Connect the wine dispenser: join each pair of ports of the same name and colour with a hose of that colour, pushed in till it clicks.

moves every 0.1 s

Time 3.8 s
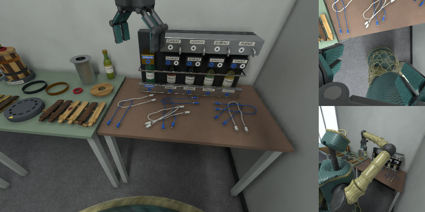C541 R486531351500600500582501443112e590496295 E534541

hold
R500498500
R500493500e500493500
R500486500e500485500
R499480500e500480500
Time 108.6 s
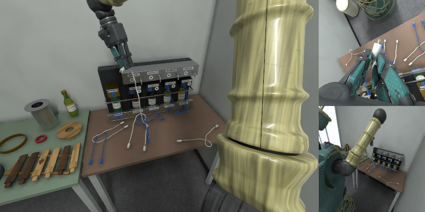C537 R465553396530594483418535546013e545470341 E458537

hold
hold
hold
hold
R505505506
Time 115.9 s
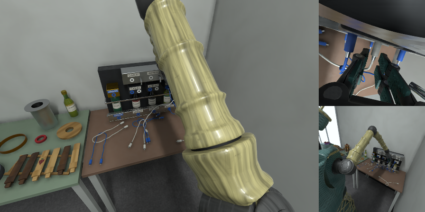C537 R529627471538589527586456524024e498498364 E458537

R498482477
R500476466
R503474458500499500510
R505475455499497500500
R504479453498493501500
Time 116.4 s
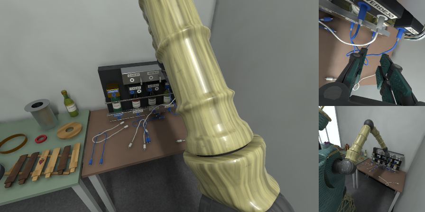C537 R530615453537589528586456526033e497483349 E458537

R501484452497488501500
R496489453495483502500
R489495456494477502500
R483501461493473502500
R480506465493471501500
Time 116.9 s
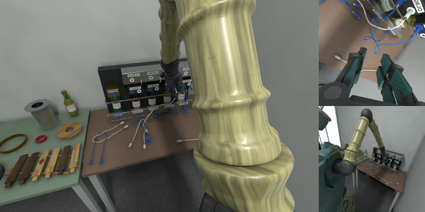C537 R526611429523592532572462559034e512467333 E458537

R478508469492470501500
R475509472492469500500
R473510474492469499500
R471512475492469499500e540503509
R469514478493469498500e535507513
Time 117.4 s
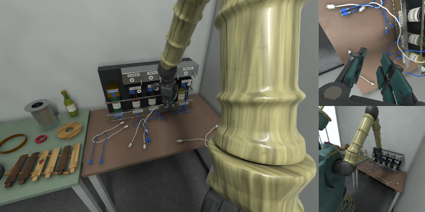C537 R512616414506596527526472593034e532463332 E458537

R468515479494469497500
R467516481494469496500
R465518482494469495500
R464521484495469495500
R464524486496469495500
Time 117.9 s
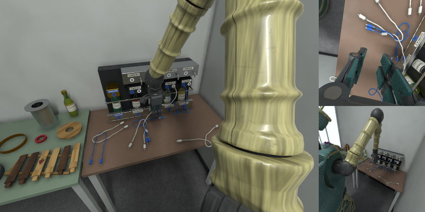C537 R493625404501598519467483593034e538470342 E458537

R463526488496469494500
R462528490497469494500
R462531492499469494500
R463533493500469494500
R462535494500471494500
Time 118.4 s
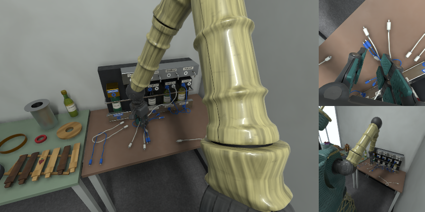C537 R473641399504599516419493558034e522482355 E458537

R463538496501474494500e455528519
R466539498501479496500e454529515
R469539500501485498500e454528511
R475533501501491499500e461525507
R483526501501496500500
